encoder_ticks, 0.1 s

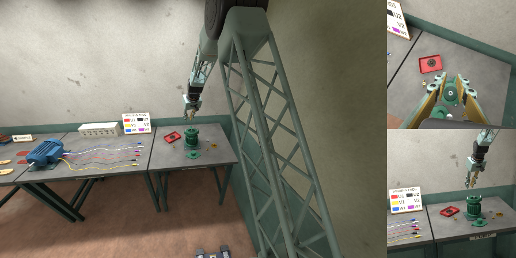R joints -7 40 94 8 21 -14, 985 140 251, 41 10 -91, 25 -97 0, 32. Torso joints 157. Camera 67 200 803, 81 -9 -58, -11 -99 0
1964,2505,3116,2139,2290,1888,32,157

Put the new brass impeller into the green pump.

2002,2488,3150,2182,2289,1820,32,157
